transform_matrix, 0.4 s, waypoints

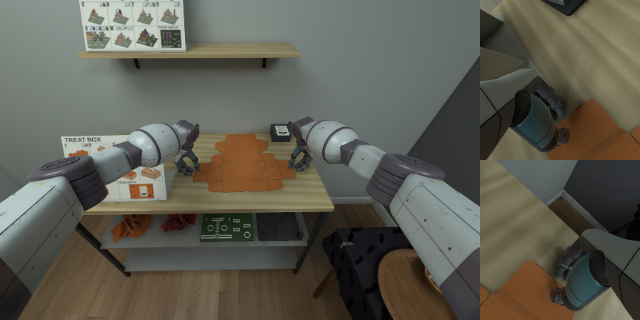R 874 -305 26, -7 39 -92, 16 -90 -40, 23, tips 21 36 154, 30 79 154, 6 80 154. L 852 235 26, -3 -40 -92, -9 -91 40, 23, tips 21 -36 153, 30 -78 154, 6 -80 154. Base. Camera 127 -1 707, 76 -1 -65, -1 -100 0
right matrix: 0.984 0.165 -0.073 0.874 0.180 -0.902 0.392 -0.305 -0.001 -0.399 -0.917 0.026; gripper: 0.023; thumb: 0.021 0.036 0.154; index: 0.030 0.079 0.154; middle: 0.006 0.080 0.154
left matrix: 0.996 -0.089 -0.032 0.852 -0.094 -0.912 -0.399 0.235 0.007 0.400 -0.916 0.026; gripper: 0.023; thumb: 0.021 -0.036 0.153; index: 0.030 -0.078 0.154; middle: 0.006 -0.080 0.154
base: 0.000 0.000 0.000

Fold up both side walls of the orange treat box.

right matrix: 0.984 0.164 -0.075 0.874 0.180 -0.901 0.394 -0.294 -0.003 -0.401 -0.916 0.024; gripper: 0.025; index: 0.030 0.082 0.155; middle: 0.006 0.080 0.155
left matrix: 0.996 -0.088 -0.033 0.853 -0.094 -0.912 -0.400 0.223 0.005 0.401 -0.916 0.024; gripper: 0.024; thumb: 0.022 -0.035 0.153; index: 0.030 -0.082 0.155; middle: 0.006 -0.081 0.154
